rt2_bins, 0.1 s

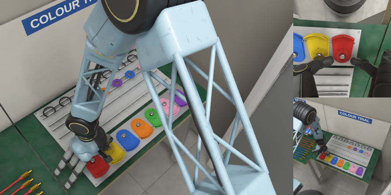R 584 58 22, 0 3 -100, -14 99 3, 45, tips 0 -35 158, 30 122 160, 0 33 161, -30 122 160. Camera 186 172 951, 44 -38 -81, -58 -81 6

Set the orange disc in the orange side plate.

0 137 121 130 128 128 128 179 128 128 128 128 128 128 128 128 128 128 128 128
